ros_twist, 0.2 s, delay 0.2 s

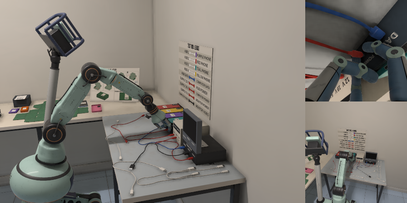R 623 36 24, 52 3 -86, 85 10 52, 28, tips 0 29 102, 20 10 145, -13 8 146. Base. Camera 170 -1495 710, 22 93 -30, 97 -24 -2

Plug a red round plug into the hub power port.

twist: {linear: {x: -0.022, y: 0.004, z: 0.000}, angular: {x: -0.02, y: 0.04, z: -0.05}}
gripper: {position: 0.036}
thumb: {thumb_x: 0.000, thumb_y: 0.000, thumb_z: 0.000}
index: {index_x: 0.000, index_y: 0.000, index_z: 0.000}
middle: {middle_x: -0.024, middle_y: -0.006, middle_z: -0.006}
cmd_vel: {linear: {x: 0.000, y: 0.000}, angular: {z: 0.00}}
